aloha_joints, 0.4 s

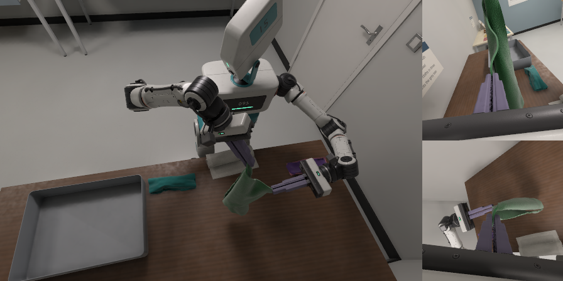R joints 139 37 -93 75 129 -85 79, 491 -112 1339, 37 50 -78, -37 -69 -62, 4. L joints 76 35 -52 81 125 -65 -56, 546 8 1178, 5 -95 -29, -99 -1 -15, 3. Torso joints 346. Base. Camera 718 -305 1888, -49 15 -86, 19 98 6
[1.333, 0.606, -0.901, 1.412, 2.182, -1.134, -0.983, 0.02, 2.425, 0.644, -1.626, 1.313, 2.243, -1.489, 1.374, 0.03, 0.346, 0.000, 0.000, 0.000]

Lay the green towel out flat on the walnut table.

[1.411, 0.642, -0.921, 1.432, 2.123, -1.173, -0.936, 0.01, 2.425, 0.651, -1.613, 1.367, 2.160, -1.474, 1.178, 0.05, 0.347, 0.000, 0.000, 0.000]
